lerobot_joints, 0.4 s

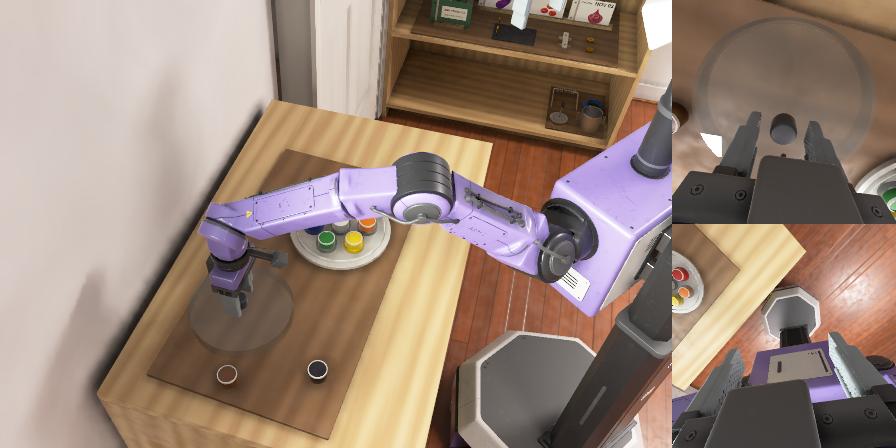R joints 168 -7 45 51 64 -157 112, 359 6 450, 0 0 -100, 0 -100 0, 94. L joints 154 39 -39 70 11 -76 10, 393 681 63, 0 0 -100, 59 -80 0, 50. Torso joints 595. Base. Camera -292 965 1096, 53 -40 -75, -60 -80 0
{"right_j1.pos": 168.0, "right_j2.pos": -6.7, "right_j3.pos": 45.4, "right_j4.pos": 50.6, "right_j5.pos": 63.7, "right_j6.pos": -157.2, "right_j7.pos": 111.7, "right_grip.pos": 100, "left_j1.pos": 153.6, "left_j2.pos": 39.5, "left_j3.pos": -38.6, "left_j4.pos": 70.5, "left_j5.pos": 10.6, "left_j6.pos": -76.1, "left_j7.pos": 10.3, "left_grip.pos": 53, "t1.pos": 594.9, "forward.pos": 0.0, "left.pos": 0.0, "turn_left.pos": 0.0}

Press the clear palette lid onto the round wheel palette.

{"right_j1.pos": 168.0, "right_j2.pos": -6.7, "right_j3.pos": 45.4, "right_j4.pos": 50.6, "right_j5.pos": 63.7, "right_j6.pos": -157.2, "right_j7.pos": 111.7, "right_grip.pos": 100, "left_j1.pos": 153.2, "left_j2.pos": 39.8, "left_j3.pos": -38.5, "left_j4.pos": 71.2, "left_j5.pos": 10.1, "left_j6.pos": -74.6, "left_j7.pos": 9.8, "left_grip.pos": 53, "t1.pos": 594.9, "forward.pos": 0.0, "left.pos": 0.0, "turn_left.pos": 0.0}
